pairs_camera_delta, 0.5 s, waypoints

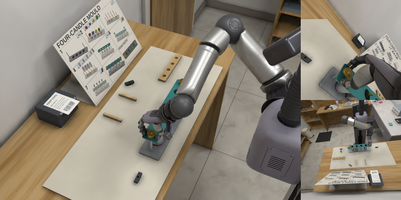R 2 113 1197, 0 69 72, -87 -35 34, 38, tips 11 14 105, 20 64 105, 5 64 105, -8 35 51. Base. Camera 1063, 0 -69 -72

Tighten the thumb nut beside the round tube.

position x=+0 y=+0 z=+1 rotation rx=+0.2 ry=+0.9 rz=+1.0 grip=-28 thumb thumb_x=+2 thumb_y=+15 thumb_z=-2 index index_x=+0 index_y=-9 index_z=+0 middle middle_x=+0 middle_y=-9 middle_z=-1 ring ring_x=+0 ring_y=-1 ring_z=+3 | base forward=+0 left=+0 turn_left=+0.0
